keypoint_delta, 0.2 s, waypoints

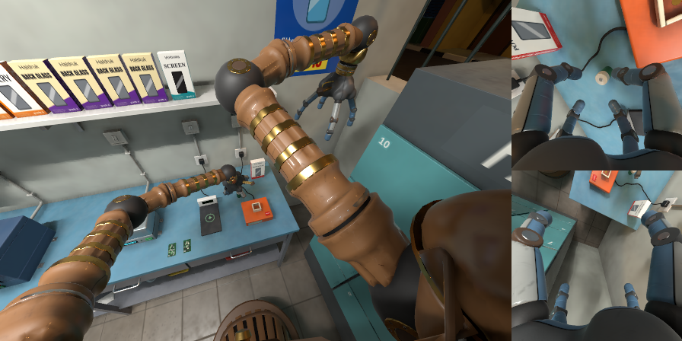R 283 365 641, -6 99 8, 11 -7 99, 195, tips 0 -110 179, 109 0 179, 0 109 179, -109 0 179. L -115 863 674, 7 91 40, 59 29 -75, 81, tips 0 50 179, 50 0 179, 0 -50 179, -50 0 179. Camera 980, 0 72 69, 100 0 0

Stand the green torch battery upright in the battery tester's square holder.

R500500500500500500499499500 L500504501498498504503500497t500497500i497500500m500503500r503500500
